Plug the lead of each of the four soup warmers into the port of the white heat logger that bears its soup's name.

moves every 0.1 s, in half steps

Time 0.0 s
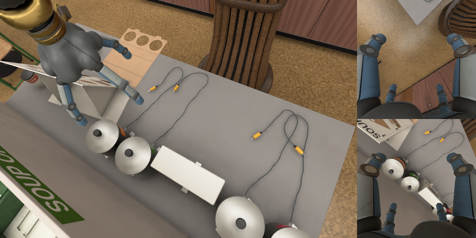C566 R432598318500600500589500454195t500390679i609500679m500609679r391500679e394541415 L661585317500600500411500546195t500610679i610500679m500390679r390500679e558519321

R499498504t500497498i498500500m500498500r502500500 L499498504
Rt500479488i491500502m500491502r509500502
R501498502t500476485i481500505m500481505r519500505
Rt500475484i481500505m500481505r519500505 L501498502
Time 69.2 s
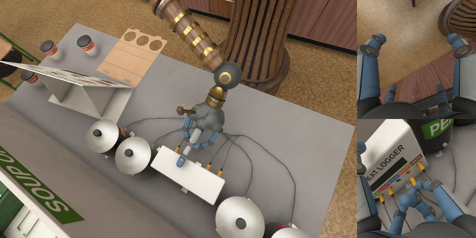C566 R482672294454570445526570567095t500359658i509500676m500474613r489500676e462578412 L715585363500600500406500534195t500610679i610500679m500390679r390500679e612519354

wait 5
R499498504
hold
hold
R498498502
R498498500
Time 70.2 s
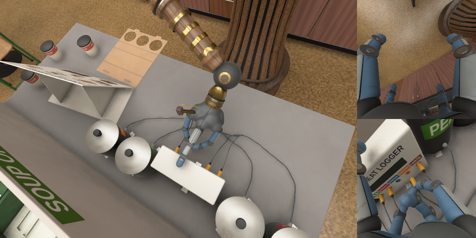C566 R482672294454570445526570566095t500359658i509500676m500474613r489500676e462578412 L715585363500600500406500534195t500610679i610500679m500390679r390500679e612519354

R495498495498500500500
R490498489496498503500
R490498489496498503500
R493498493
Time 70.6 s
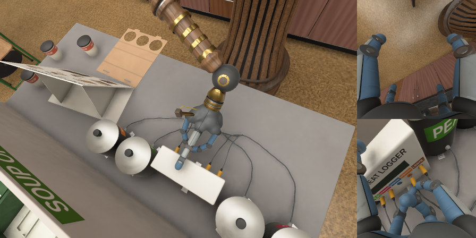C566 R481672292454568443525571565095t500359658i509501676m500474613r489500676e462578412 L715585363500600500406500534195t500610679i610500679m500390679r390500679e612519354

R493498495
R491498493
R491498493
R491498491
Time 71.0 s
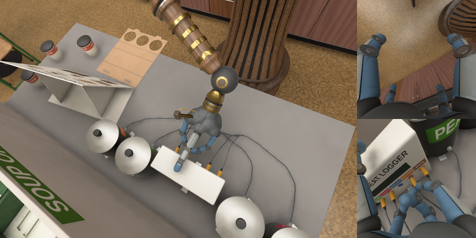C566 R480672290454568443525571565095t500359658i509502676m500474613r489502676e463579411 L715585363500600500406500534195t500610679i610500679m500390679r390500679e612519354

R490496489
R490496489
R488494488
R486494486e513498492
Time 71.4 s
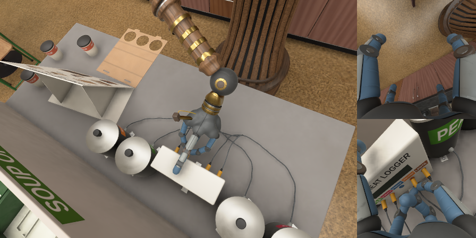C566 R479672289454569443525571566095t500359658i509505675m500474613r489505675e464579411 L715585363500600500406500534195t500610679i610500679m500390679r390500679e612519354

R486494484e515496490
R486494484i487494492r513494492
R486496488
Rr513494492
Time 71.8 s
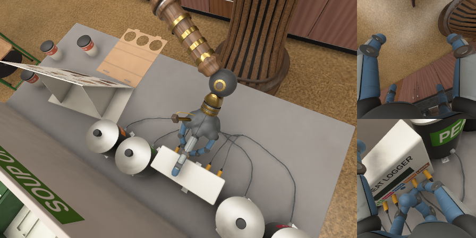C566 R478671287454569444525571566095t500359658i509507675m500474613r489507675e465577410 L715585363500600500406500534195t500610679i610500679m500390679r390500679e612519354

Ri487493492
hold
R489500493
R494502501
R499504508
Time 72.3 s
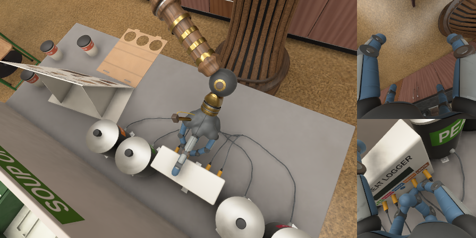C566 R479672288454569443525571566095t500359658i509505675m500474613r489504675e465577410 L715585363500600500406500534195t500610679i610500679m500390679r390500679e612519354

R499504510
R499500508
R501498506
hold
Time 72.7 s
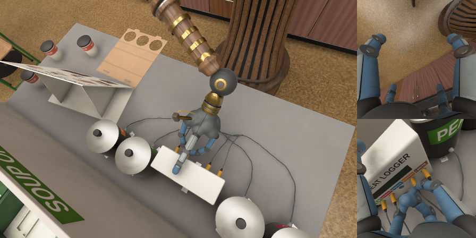C566 R479672289454568443525571565095t500359658i509501675m500474613r489501675e464578410 L715585363500600500406500534195t500610679i610500679m500390679r390500679e612519354

hold
Ri487500492r513500492
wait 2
Ri508500501r492500501
hold
Rr492500501
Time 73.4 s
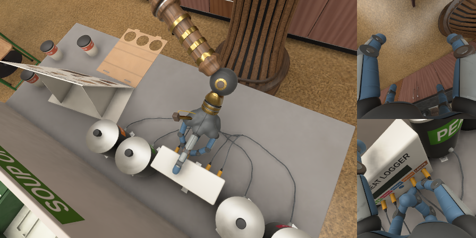C566 R479672289454568443525571565095t500359658i512501676m500474613r485501676e464578410 L715585363500600500406500534195t500610679i610500679m500390679r390500679e612519354

Ri509500502r493500501
Ri504499502r499500502
Ri501499502
Rr503499501
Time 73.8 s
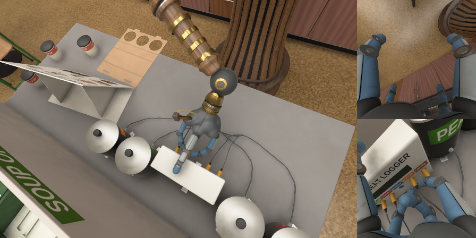C566 R479672289454568443525571565095t500359658i519500678m500474613r480501678e464578410 L715585363500600500406500534195t500610679i610500679m500390679r390500679e612519354

Rr502499501
hold
Ri499500500
Rr501500500
hold
R499496504
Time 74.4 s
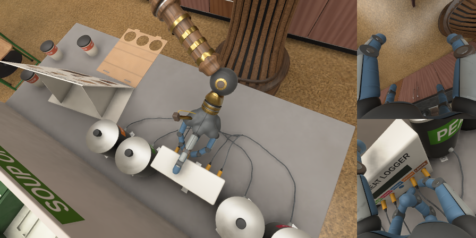C566 R479672289454568443525571565095t500359658i517500679m500474613r483500679e464578410 L715585363500600500406500534195t500610679i610500679m500390679r390500679e612519354

R501488510
R506480517
R514470530
R518464542
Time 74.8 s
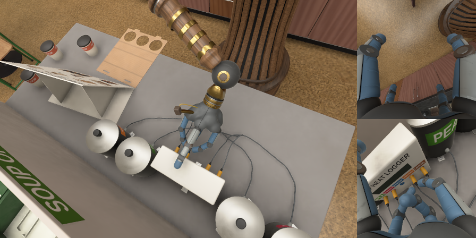C566 R481669292454568443525572565095t500359658i517500679m500474613r483500679e461576412 L715585363500600500406500534195t500610679i610500679m500390679r390500679e612519354

R522458554
R521456564e468474515
R518456572e464472519
R512458571e465474521
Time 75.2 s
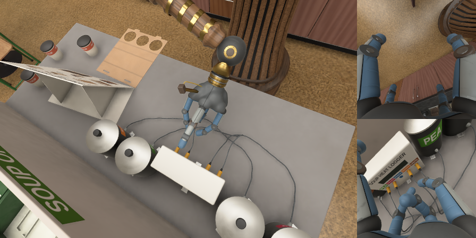C566 R486659305454568442525572565095t500359658i517500679m500474613r483500679e452570416 L715585363500600500406500534195t500610679i610500679m500390679r390500679e612519354

R505464562
R501472548
R499478535
R497486523
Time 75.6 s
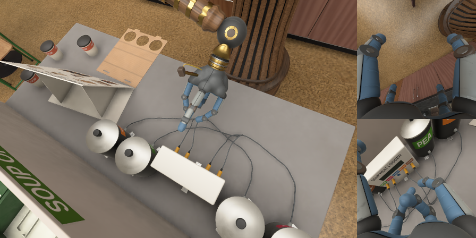C566 R486653316454568443525572565095t500359658i517500679m500474613r483500679e446566420 L715585363500600500406500534195t500610679i610500679m500390679r390500679e612519354

R498492512
hold
hold
hold
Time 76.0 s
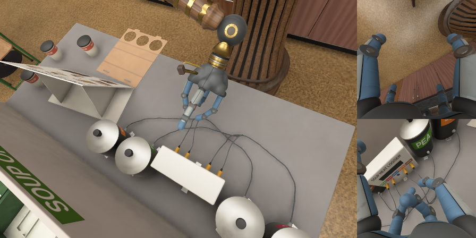C566 R486652317454568443525571565095t500359658i517500679m500474613r483500679e445566421 L715585363500600500406500534195t500610679i610500679m500390679r390500679e612519354

hold
hold
hold
hold
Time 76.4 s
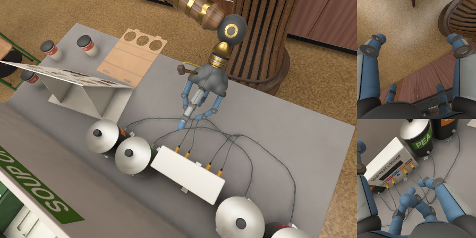C566 R486652317454568443525571565095t500359658i517500679m500474613r483500679e445566421 L715585363500600500406500534195t500610679i610500679m500390679r390500679e612519354

done
